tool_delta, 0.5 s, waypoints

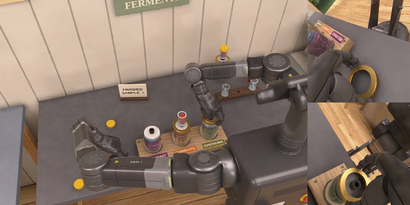R 196 983 783, -1 100 1, 69 1 -73, 66, tips 15 5 124, 24 87 125, 7 86 125, -10 42 56, -22 41 51. L -229 1117 668, 0 100 0, -99 0 15, 67, tips 15 -7 124, 24 -88 125, 6 -89 125, -10 -40 60, -21 -40 55. Base. Camera 1134, -4 75 66, 100 5 0

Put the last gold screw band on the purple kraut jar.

R500500503499500500485t501523498i499487499m500489498r500500500l501499501 L500500500500500500485t501477498i499513500m500511499r500499497l500498496 B500500500
